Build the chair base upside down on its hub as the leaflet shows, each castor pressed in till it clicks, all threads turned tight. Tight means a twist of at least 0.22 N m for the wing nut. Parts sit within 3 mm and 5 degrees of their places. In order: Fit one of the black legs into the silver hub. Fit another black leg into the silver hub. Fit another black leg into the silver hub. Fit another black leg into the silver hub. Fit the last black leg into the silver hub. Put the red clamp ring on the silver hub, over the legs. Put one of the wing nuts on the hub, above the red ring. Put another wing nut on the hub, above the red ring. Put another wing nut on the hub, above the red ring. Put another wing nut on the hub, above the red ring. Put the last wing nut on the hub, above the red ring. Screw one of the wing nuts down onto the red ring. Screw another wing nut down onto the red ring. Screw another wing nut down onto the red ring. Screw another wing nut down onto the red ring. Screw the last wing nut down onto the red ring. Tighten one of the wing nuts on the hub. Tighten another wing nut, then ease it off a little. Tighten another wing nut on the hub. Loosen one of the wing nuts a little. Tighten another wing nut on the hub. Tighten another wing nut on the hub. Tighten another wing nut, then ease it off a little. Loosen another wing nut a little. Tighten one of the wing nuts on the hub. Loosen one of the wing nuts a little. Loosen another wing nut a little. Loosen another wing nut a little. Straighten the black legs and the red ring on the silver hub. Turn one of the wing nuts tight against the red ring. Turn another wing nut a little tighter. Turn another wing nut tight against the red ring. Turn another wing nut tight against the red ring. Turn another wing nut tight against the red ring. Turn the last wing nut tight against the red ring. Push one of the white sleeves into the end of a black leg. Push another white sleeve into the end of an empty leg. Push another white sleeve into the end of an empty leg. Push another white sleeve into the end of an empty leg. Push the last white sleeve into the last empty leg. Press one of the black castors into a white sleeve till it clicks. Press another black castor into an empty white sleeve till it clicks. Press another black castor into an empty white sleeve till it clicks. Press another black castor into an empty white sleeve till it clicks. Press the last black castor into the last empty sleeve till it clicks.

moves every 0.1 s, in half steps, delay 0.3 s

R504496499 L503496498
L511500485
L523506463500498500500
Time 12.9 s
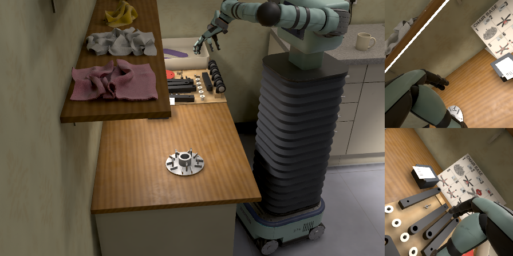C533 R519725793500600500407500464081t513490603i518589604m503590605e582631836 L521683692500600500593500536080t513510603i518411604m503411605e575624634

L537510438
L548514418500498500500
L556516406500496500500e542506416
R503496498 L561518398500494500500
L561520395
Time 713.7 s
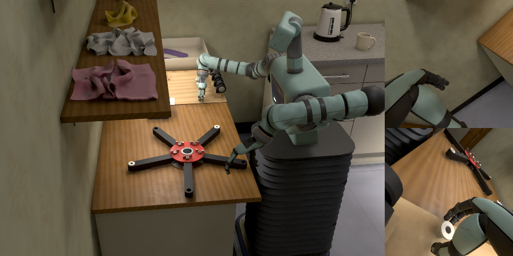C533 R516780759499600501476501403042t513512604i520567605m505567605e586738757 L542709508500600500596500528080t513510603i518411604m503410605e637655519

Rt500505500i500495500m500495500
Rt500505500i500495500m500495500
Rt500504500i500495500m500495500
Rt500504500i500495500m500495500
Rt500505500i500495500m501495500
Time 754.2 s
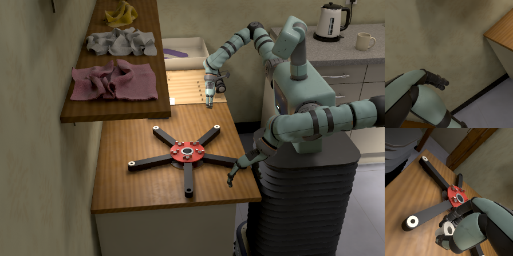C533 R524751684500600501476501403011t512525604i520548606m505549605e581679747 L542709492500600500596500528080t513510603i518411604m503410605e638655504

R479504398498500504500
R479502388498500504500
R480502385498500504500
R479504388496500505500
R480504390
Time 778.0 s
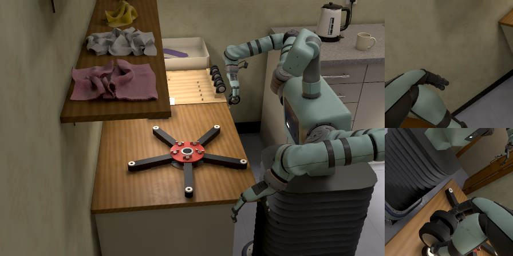C533 R551740682492600502509503400038t513512605i520562605m506562605e619677708 L543709454500600500597500526080t513510603i518411604m503410605e638655466

B500518499
B500512499
hold
hold
hold
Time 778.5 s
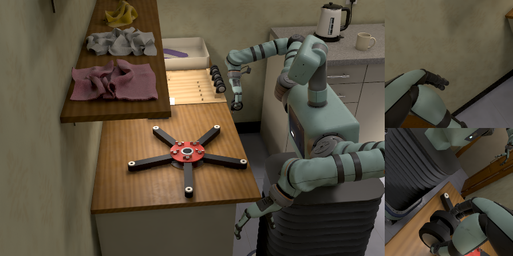C533 R553739668492600502509503400038t513512605i520562605m506562605e621677692 L544709440500600500597500525080t513510603i518411604m503410605e639655450

hold
hold
hold
R490498475500510500500
R478500450501522497500
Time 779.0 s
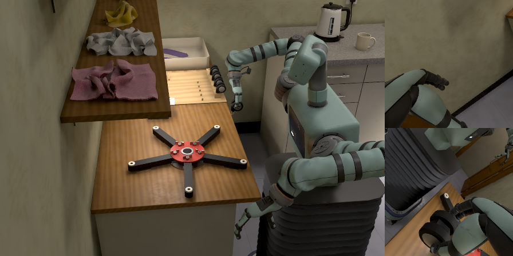C533 R553740668492600502509503400038t513512605i520562605m506562605e621677691 L544709441500600500597500525080t513510603i518411604m503410605e639655449

R465502427501532497500
R454504412501538497500
R451504400501544497500
R446504394499548498500
R446504389499548498500
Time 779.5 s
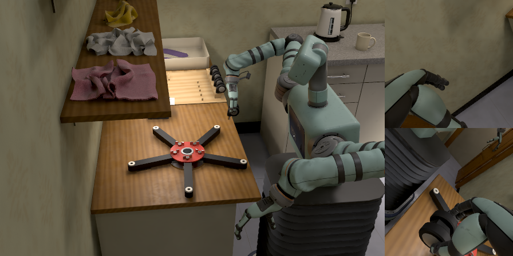C533 R546741656495600504490504401038t514512605i520562605m506562605e617676692 L544709440500600500597500525080t513510603i518411604m503410605e639655449

R447504391499548498500t501528493
R447504391497548499500
R447502388494548499500
R446502386494548499500e360514458
R446504389496548501500
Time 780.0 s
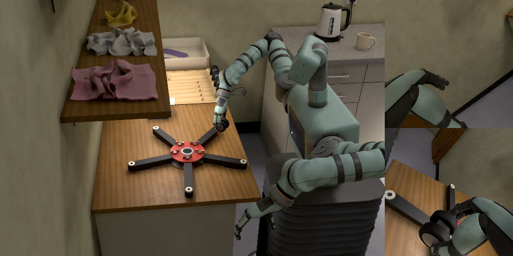C533 R531744627502600507448507415038t513512605i520562605m506562605e593674693 L544709440500600500597500525080t513510603i518411604m503410605e639655449

R444502390496548501500
R444502390496548501500
R447504391496548501500
R447504391496548501500
R446508394496548501500
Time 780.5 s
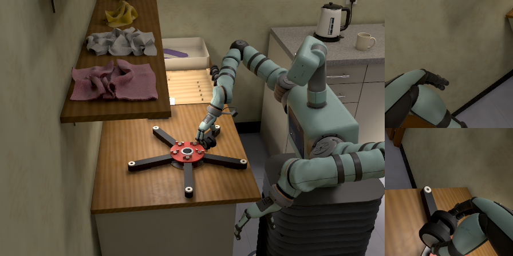C533 R516746596507600502416507446038t513512605i520562605m506562605e555678680 L544709440500600500597500526080t513510603i518411604m503410605e639655450

R450516399497546502500
R457526413495540503500
R468536432495530503500
R482538459497518502500
R490534482498510501500
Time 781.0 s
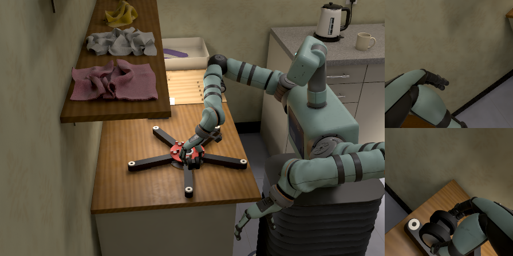C533 R501750567508600496401507487038t513512605i520562605m506562605e530681647 L544709440500600500597500526080t513510603i518411604m503410605e640655450

R497518495
R501504502
hold
hold
hold
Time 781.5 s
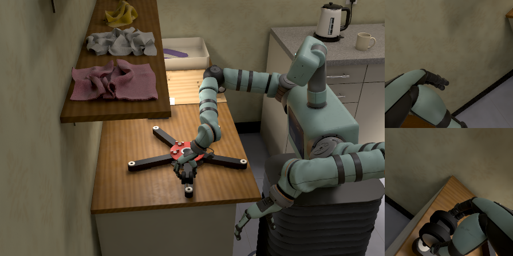C533 R496759559507600493400507500038t513512605i520562605m506562605e525688632 L544709440500600500597500525080t513510603i518411604m503410605e640655450

hold
hold
R502496503
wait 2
R505498497506500501500
R509498492511498502500
R509500492511498502500
R507502493511498502500
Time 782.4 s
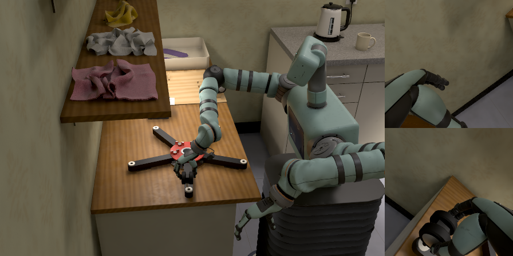C533 R497759559506600493400506500038t513512605i520562605m506562605e525688633 L544709440500600500597500525080t513510603i518411604m503410605e640655450

hold
R504498502
hold
hold
R503498501t502533491i499483496m499484495
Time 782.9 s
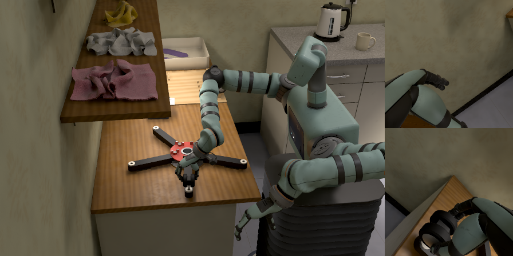C533 R498760557505600503400505499038t513512605i520562605m506562605e525687626 L544709440500600500597500525080t513510603i518411604m503410605e640655450

R503500501499500498500t503541485i498479494m499479492
R501502502t504542484i498478494
R501504502i498478493
R502506503t505542483
R502506503498500501500
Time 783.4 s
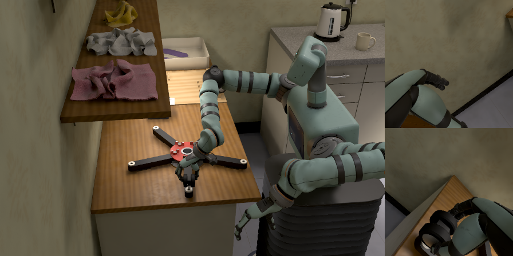C533 R498760557506600502400506499038t512512605i520562605m506562605e525688626 L544709440500600500597500525080t513510603i518411604m503410605e640655450

Rm498478491
hold
hold
R501502502501502502500
R501508502501506504500
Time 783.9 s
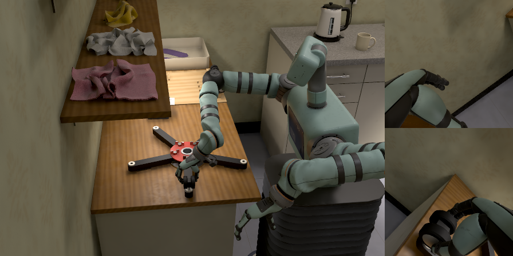C533 R498762557505600502400505499038t512512604i521562605m507562605e524689627 L544709440500600500597500525080t513510603i518411604m503410605e640655450

R504512502
R504514502501502502500
R501514502e500506490
R501514502
R504516502t507542483
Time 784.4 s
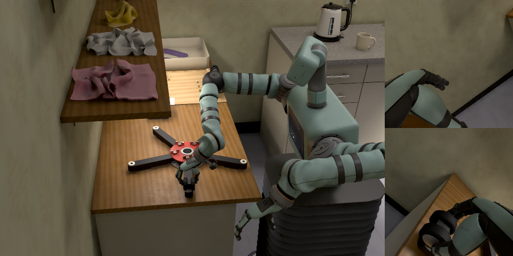C533 R498765557504600502400503501038t512512604i521562605m506562605e524690625 L544709440500600500597500525080t513510603i518411604m503410605e640655450

R502520503
Rt505542484
hold
R502510503
R504504502
